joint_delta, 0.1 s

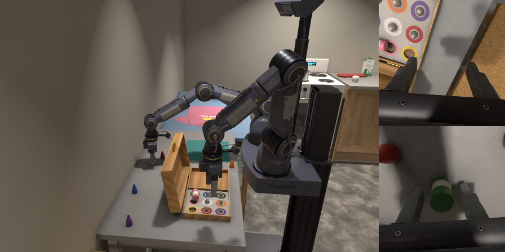R joints -16 79 -14 44 -7 62 1, 645 -60 30, 0 1 -100, -26 96 1, 50. L joints 34 7 7 120 -26 47 5, 319 380 182, 0 0 -100, -26 97 0, 70. Torso joints 578. Base. Camera 311 1249 783, 9 -92 -38, -99 -10 0

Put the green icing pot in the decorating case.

R499500499500499501501473 B500500500
